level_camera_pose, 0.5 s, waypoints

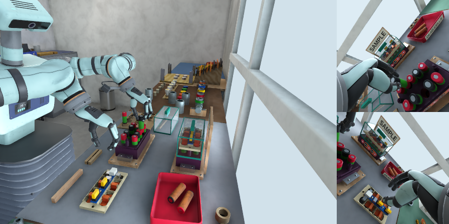R -161 291 454, 0 100 0, 98 0 -20, 26, tips 13 20 105, 20 58 105, 5 58 105. L -88 300 659, 1 100 5, -98 0 21, 12, tips 12 -26 104, 20 -50 105, 5 -53 105. Base. Camera 426, 2 38 92, 100 -5 0
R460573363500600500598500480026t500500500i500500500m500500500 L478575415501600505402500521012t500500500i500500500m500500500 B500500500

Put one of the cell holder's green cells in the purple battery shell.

R460573364500600500598500480026i500501500 L478583415501600505402500521000t501486495i499507498m500507497
